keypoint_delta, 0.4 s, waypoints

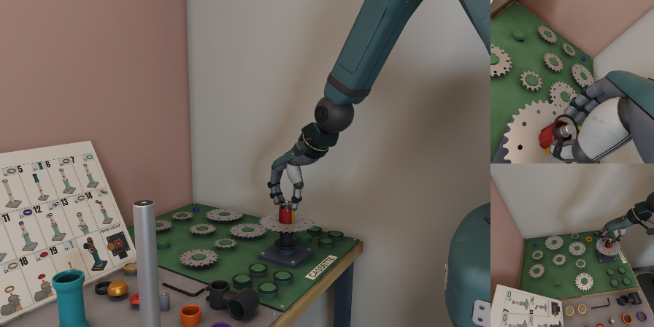R 91 271 872, -1 100 1, -60 -2 80, 36, tips 16 22 124, 21 72 125, 4 73 125. Base. Camera 405, 0 20 98, 100 1 0

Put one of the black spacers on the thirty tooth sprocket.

R500504499492500513510501489t501506499i500497500m500498500 B500500500
